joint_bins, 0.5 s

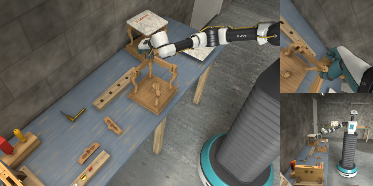R joints 13 59 80 18 -95 55, 346 -698 281, -29 -6 -95, 27 -96 -2, 57, tips 15 11 124, 21 83 125, 4 83 125, -13 84 122, -28 86 110. Torso joints 457. Base. Camera 1068 67 1268, -41 -46 -79, -75 66 0

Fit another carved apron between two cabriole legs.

126 131 133 132 122 138 200 128 123 128 128 133 128 128 133 128 128 132 128 128 134 126 128 128 128 128
